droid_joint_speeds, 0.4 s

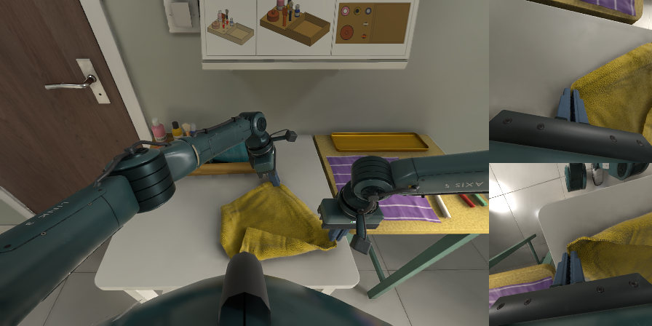R joints 94 52 -123 121 -105 63 72, 355 -215 41, 1 0 -100, 0 100 0, 4. L joints 68 -9 -78 31 88 -71 -62, 542 -95 17, -12 -38 -92, -99 12 8, 4. Torso joints 409. Base. Head 0 46. Camera 110 0 538, 70 0 -72, 0 -100 0

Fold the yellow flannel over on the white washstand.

[0.00, 0.00, 0.00, 0.00, 0.00, 0.00, 0.00, 1.00, 0.00, 0.00, 0.00, 0.00, 0.00, 0.00, 0.00, 0.95, 0.000, 0.000, 0.000, 0.000, 0.00, 0.00]
